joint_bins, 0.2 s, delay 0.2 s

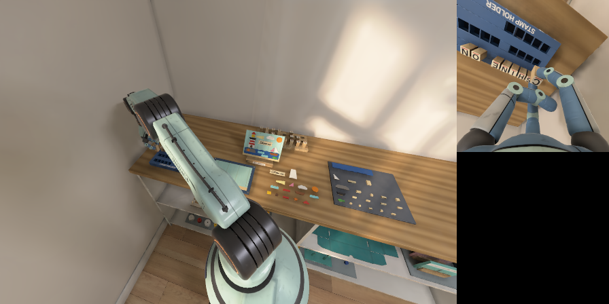R joints 34 58 52 0 66 -31, 548 -385 106, -3 -4 -100, 100 -4 -3, 26, tips 0 28 102, 15 8 150, -16 9 151. Torso joints 314. Base. Head -73 46. Camera -8 133 728, 20 -67 -72, -96 -28 0

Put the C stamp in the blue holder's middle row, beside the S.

128 131 128 128 125 128 20 128 128 128 128 128 128 128 128 128 128 128 128 128 128 128
